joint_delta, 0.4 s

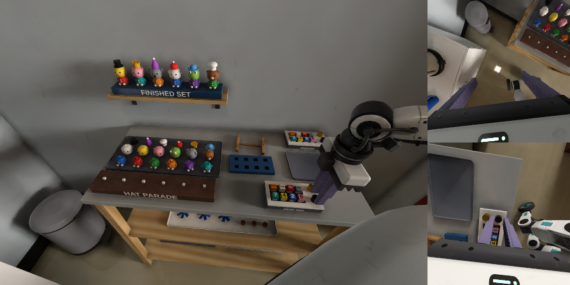R joints 56 109 -74 132 -94 71 -30, 249 -437 59, 0 -1 -100, -83 56 0, 26. L joints 128 42 -114 76 -64 100 -150, 508 302 311, 0 0 -100, 0 -100 0, 128. Torso joints 323. Base. Head -29 42. Camera 143 -40 518, 65 -36 -67, -48 -88 0

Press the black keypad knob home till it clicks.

R501500503499503503499474 B500500500
